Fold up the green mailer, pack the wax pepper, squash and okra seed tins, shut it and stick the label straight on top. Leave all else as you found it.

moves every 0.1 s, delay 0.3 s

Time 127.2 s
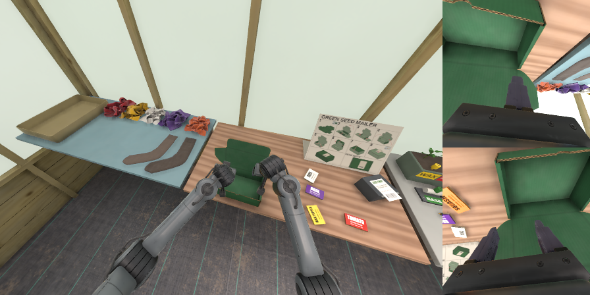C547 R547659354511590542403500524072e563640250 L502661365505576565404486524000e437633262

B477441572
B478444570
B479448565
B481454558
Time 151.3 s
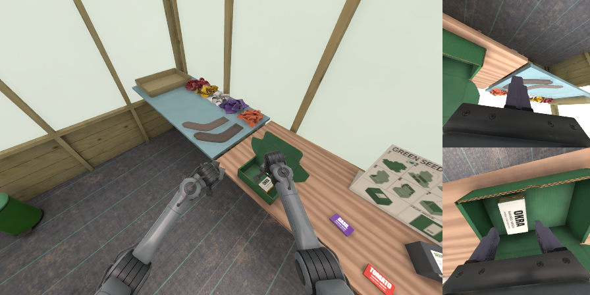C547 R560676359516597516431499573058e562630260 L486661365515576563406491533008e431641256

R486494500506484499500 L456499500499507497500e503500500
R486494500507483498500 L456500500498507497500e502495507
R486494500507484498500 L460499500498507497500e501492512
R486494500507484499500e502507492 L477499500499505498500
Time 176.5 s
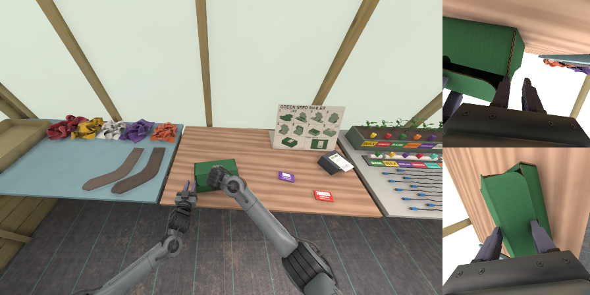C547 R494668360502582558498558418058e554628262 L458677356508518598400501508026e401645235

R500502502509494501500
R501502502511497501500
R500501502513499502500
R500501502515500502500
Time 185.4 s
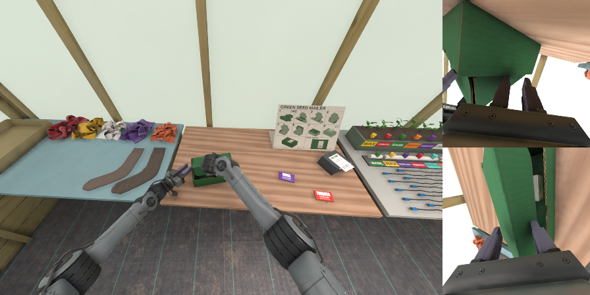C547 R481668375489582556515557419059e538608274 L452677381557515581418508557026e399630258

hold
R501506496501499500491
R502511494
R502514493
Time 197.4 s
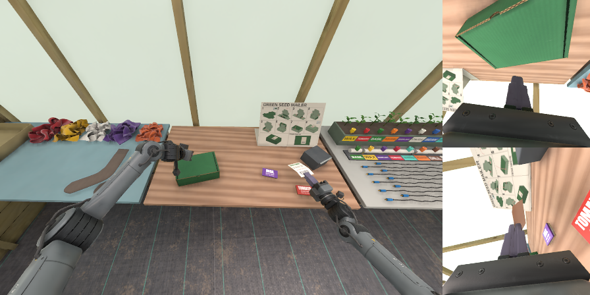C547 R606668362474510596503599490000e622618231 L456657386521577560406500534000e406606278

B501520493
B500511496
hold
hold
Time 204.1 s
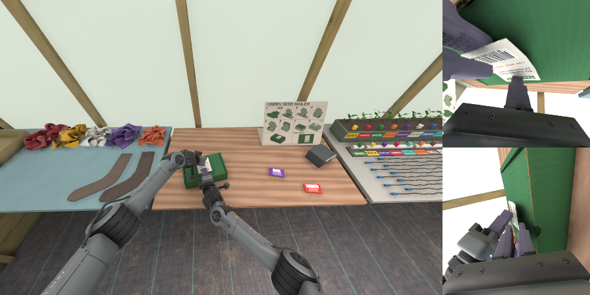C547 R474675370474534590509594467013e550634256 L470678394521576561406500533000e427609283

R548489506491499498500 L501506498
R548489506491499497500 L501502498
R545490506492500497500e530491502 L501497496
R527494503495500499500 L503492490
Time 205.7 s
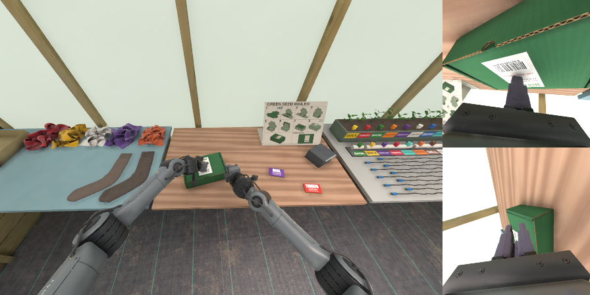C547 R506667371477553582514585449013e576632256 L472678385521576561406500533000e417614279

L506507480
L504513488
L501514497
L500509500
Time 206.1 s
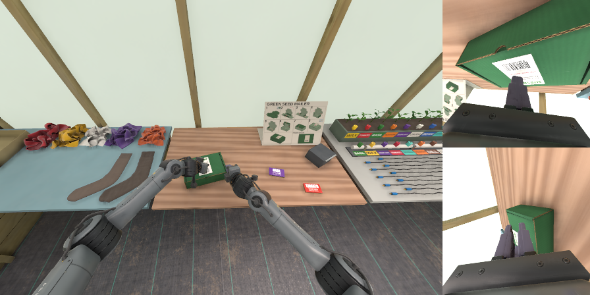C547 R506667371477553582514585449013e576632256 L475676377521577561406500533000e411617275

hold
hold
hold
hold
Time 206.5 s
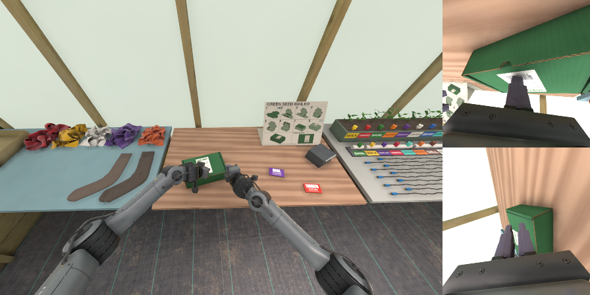C547 R506667371477553582514585449013e576632256 L475679376521576561406500533000e411618274

R500501498
hold
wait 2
R514493499497500499540 L499500498
R528485498494500498540 L499491498499500501540
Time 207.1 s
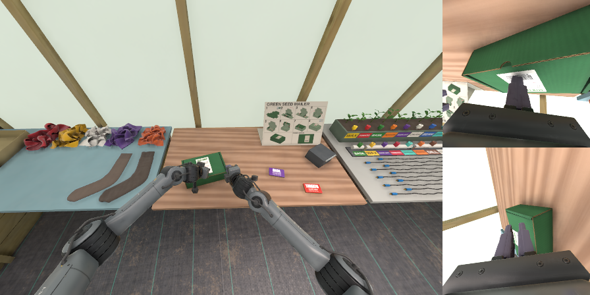C547 R506667371477553582514585449013e576632256 L475679376521576561406500533000e411618274

R534482499494500498540 L499473497499500500540
R530483500494500498540 L494459493500500500540
R516489500496500499540 L479466484500500500540e471493493
R504497500498500500540 L465479475500500500540e461495485
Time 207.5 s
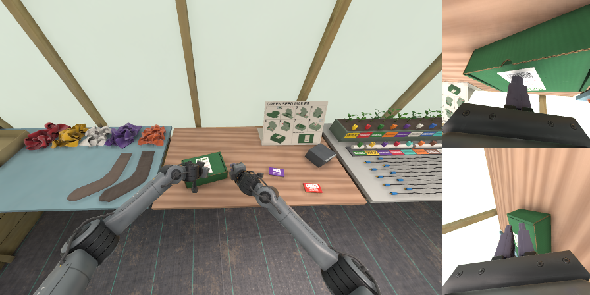C547 R516662370478559578516581444013e581630255 L475673375521577561406500533000e409617275

R499501499500500500540 L459485470499500500540
R499500499500500500540 L459485470499500500540
R500501500500500500540 L461485471500500500540
R500500501500500500540 L463486473500500500540
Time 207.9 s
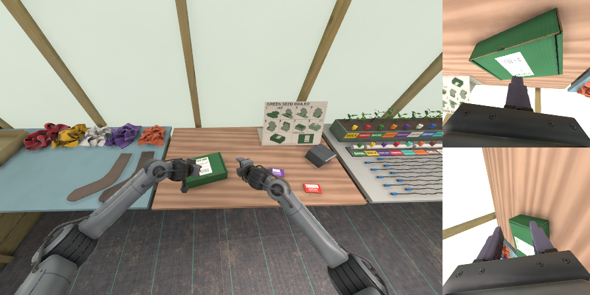C547 R520659370478561576517579441053e583629256 L460660364521577561405500533000e394615269

R500501500500500500533 L476492483499500500540
R500500500 L492498494499501500540
L501500500500501500540
L501500500500500500536
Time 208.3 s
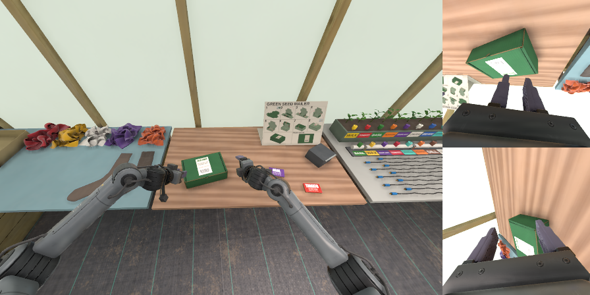C547 R520659370478561576517579441094e583629256 L447655355521577561405500533051e380612259

hold
hold
hold
hold
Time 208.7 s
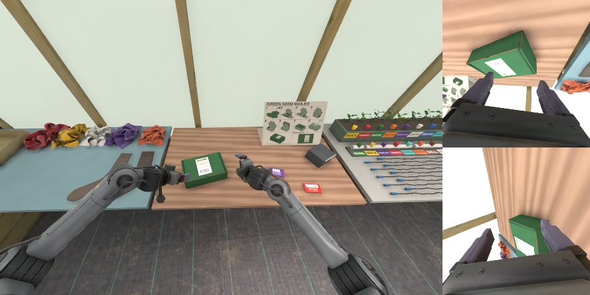C547 R520659370478561576517579441094e583629255 L447656355521577560406500533094e380612259

hold
hold
R499500501
hold
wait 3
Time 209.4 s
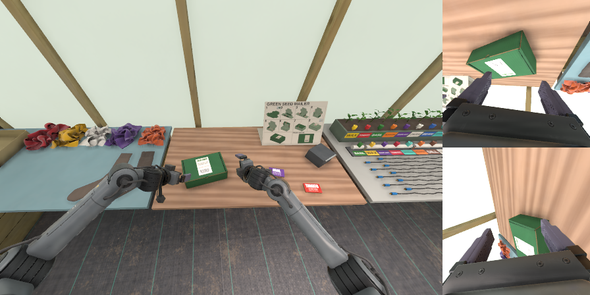C547 R520659371478561576517579441094e583629256 L447656355521577560406500533094e380612259

hold
hold
hold
hold
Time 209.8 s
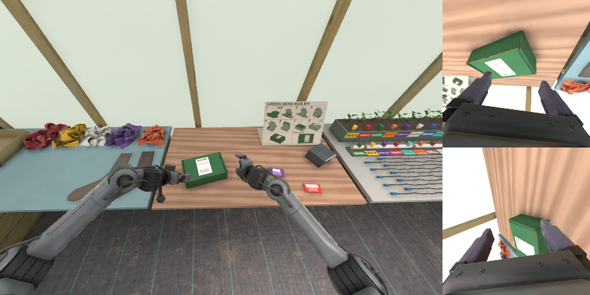C547 R520659371478561576517579441094e583629256 L447656355521577560406500533094e380612259

hold
hold
hold
hold
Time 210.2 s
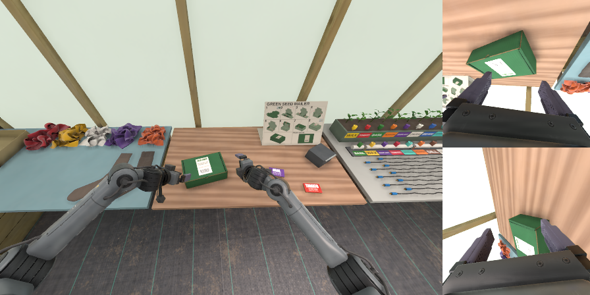C547 R520659371478561576517579441094e583629256 L447656355521577560406500533094e380612259

done
